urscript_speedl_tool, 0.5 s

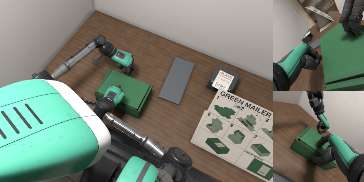R -54 1027 579, 9 97 25, 34 -26 90, 44, tips 15 18 124, 23 76 125, 7 78 126, -10 40 66, -22 39 59. L 13 1057 742, 26 96 -8, -92 27 29, 0, tips 15 -51 117, 26 -47 125, 5 -38 118, -10 -41 60, -22 -41 55. Base. Camera 1124, 4 85 52, 100 -5 0

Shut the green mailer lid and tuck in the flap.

speedl(in_tool([0.001, -0.011, 0.016, 0.18, 0.00, 0.00]), a=5) # right
rq_move(140) # right
set_thumb([0.000, 0.000, 0.000]) # right
set_index([0.000, 0.002, 0.000]) # right
set_middle([-0.001, -0.003, -0.001]) # right
set_ring([0.000, 0.000, 0.000]) # right
set_little([0.000, 0.000, 0.000]) # right
speedl(in_tool([0.000, 0.000, 0.000, 0.00, 0.00, 0.00]), a=5) # left
rq_move(255) # left
set_thumb([-0.004, 0.002, -0.002]) # left
set_index([0.002, 0.000, 0.000]) # left
set_middle([-0.002, -0.001, 0.001]) # left
set_ring([0.000, 0.000, 0.002]) # left
set_little([0.000, 0.000, 0.000]) # left
set_base([0.000, 0.000, 0.000])
